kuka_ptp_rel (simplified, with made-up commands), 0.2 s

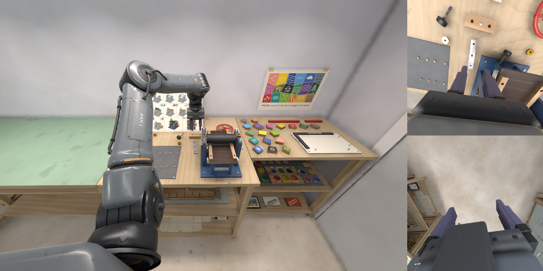R joints -18 139 35 110 -78 45 138, 420 -330 260, 0 0 -100, 0 -100 0, 94. L joints 8 127 -46 75 -65 44 -26, 211 777 150, 0 -1 -100, 100 -7 0, 36. Torso joints 558. Base. Head 83 36. Camera 171 87 603, 10 80 -59, 99 -12 0

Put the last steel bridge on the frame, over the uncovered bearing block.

L: PTP_REL {A1 0.38, A2 -4.73, A3 -2.49, A4 -2.40, A5 2.89, A6 -2.73, A7 0.47}
